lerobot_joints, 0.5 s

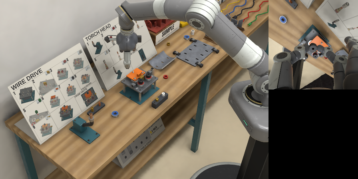R joints 17 42 -37 84 5 72 27, 521 -424 1068, -1 -4 -100, -26 -96 5, 19, tips 0 -23 175, 30 95 177, 0 20 178, -30 102 174. Torso joints 838. Base. Camera 879 988 2221, -20 -71 -68, -96 26 0
{"j1.pos": 16.9, "j2.pos": 42.0, "j3.pos": -37.4, "j4.pos": 84.1, "j5.pos": 4.8, "j6.pos": 72.2, "j7.pos": 26.7, "grip.pos": 13, "thumb_x.pos": 0.0, "thumb_y.pos": -22.8, "thumb_z.pos": 175.5, "index_x.pos": 30.3, "index_y.pos": 94.6, "index_z.pos": 176.5, "middle_x.pos": 0.0, "middle_y.pos": 19.7, "middle_z.pos": 177.8, "ring_x.pos": -30.3, "ring_y.pos": 101.6, "ring_z.pos": 174.2, "t1.pos": 838.0, "forward.pos": 0.0, "left.pos": 0.0, "turn_left.pos": 0.0}

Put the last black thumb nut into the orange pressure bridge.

{"j1.pos": 23.0, "j2.pos": 46.3, "j3.pos": -35.2, "j4.pos": 86.6, "j5.pos": 10.4, "j6.pos": 63.9, "j7.pos": 23.1, "grip.pos": 3, "thumb_x.pos": 0.0, "thumb_y.pos": -12.1, "thumb_z.pos": 172.0, "index_x.pos": 30.3, "index_y.pos": 94.5, "index_z.pos": 176.6, "middle_x.pos": 0.0, "middle_y.pos": 2.8, "middle_z.pos": 171.4, "ring_x.pos": -30.3, "ring_y.pos": 107.4, "ring_z.pos": 169.7, "t1.pos": 838.1, "forward.pos": 0.1, "left.pos": 0.0, "turn_left.pos": 0.0}
